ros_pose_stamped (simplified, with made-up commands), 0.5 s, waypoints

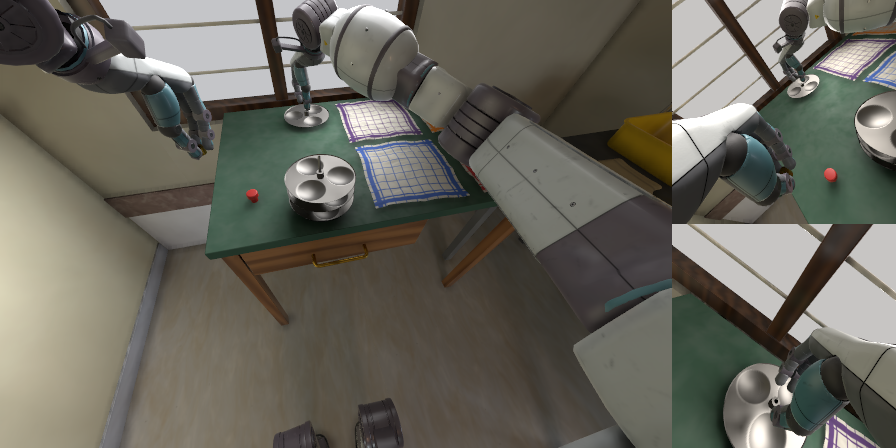R 1028 -100 865, -1 1 -100, 100 10 -1, 30, tips 21 33 154, 34 82 154, 9 83 155. L 661 146 980, 0 -1 -100, -97 26 0, 6, tips 21 -43 153, 34 -68 154, 9 -71 154. Base. Head -14 54. Camera 247 -17 1228, 57 -14 -81, -24 -97 0
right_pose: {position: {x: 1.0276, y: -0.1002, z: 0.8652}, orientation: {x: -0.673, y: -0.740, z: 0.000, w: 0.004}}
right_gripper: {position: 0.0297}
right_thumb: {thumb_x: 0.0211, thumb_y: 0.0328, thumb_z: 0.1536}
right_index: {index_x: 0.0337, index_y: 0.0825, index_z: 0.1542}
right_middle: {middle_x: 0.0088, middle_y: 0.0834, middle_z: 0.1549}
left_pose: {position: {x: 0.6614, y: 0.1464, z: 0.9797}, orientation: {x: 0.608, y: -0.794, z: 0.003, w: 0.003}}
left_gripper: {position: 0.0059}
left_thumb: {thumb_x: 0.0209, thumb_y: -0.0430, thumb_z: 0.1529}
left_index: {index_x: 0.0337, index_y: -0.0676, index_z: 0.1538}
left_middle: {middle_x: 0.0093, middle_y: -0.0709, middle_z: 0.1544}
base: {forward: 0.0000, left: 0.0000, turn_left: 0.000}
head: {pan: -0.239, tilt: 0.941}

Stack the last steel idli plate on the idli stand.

right_pose: {position: {x: 1.0288, y: -0.1000, z: 0.8624}, orientation: {x: -0.673, y: -0.740, z: -0.002, w: 0.002}}
right_gripper: {position: 0.0283}
right_thumb: {thumb_x: 0.0211, thumb_y: 0.0338, thumb_z: 0.1536}
right_index: {index_x: 0.0337, index_y: 0.0815, index_z: 0.1552}
right_middle: {middle_x: 0.0090, middle_y: 0.0831, middle_z: 0.1545}
left_pose: {position: {x: 0.6611, y: 0.1463, z: 0.9799}, orientation: {x: 0.608, y: -0.794, z: 0.003, w: 0.003}}
left_gripper: {position: 0.0000}
left_thumb: {thumb_x: 0.0231, thumb_y: -0.0609, thumb_z: 0.1469}
left_index: {index_x: 0.0313, index_y: -0.0574, index_z: 0.1496}
left_middle: {middle_x: 0.0085, middle_y: -0.0625, middle_z: 0.1504}
